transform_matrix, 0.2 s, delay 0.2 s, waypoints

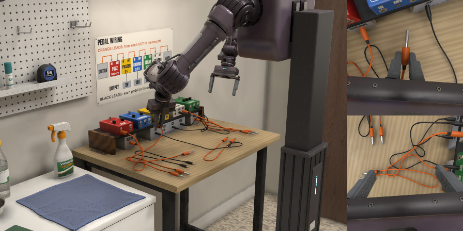R 441 -271 185, -10 46 -88, 98 21 0, 110. L 486 135 109, 28 -11 -95, -39 -92 0, 13. Base. Camera -833 1639 741, 61 -74 -28, -77 -64 1
right matrix: -0.182 0.978 -0.098 0.441 0.865 0.207 0.456 -0.271 0.467 -0.002 -0.884 0.185; gripper: 0.110
left matrix: 0.879 -0.386 0.279 0.486 -0.368 -0.923 -0.114 0.135 0.302 -0.002 -0.953 0.109; gripper: 0.013
base: 0.000 0.000 0.000

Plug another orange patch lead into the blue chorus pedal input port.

right matrix: -0.174 0.980 -0.100 0.441 0.867 0.200 0.456 -0.271 0.467 -0.008 -0.884 0.185
left matrix: 0.954 -0.003 0.300 0.519 -0.005 -1.000 0.005 0.144 0.300 -0.006 -0.954 0.101; gripper: 0.000
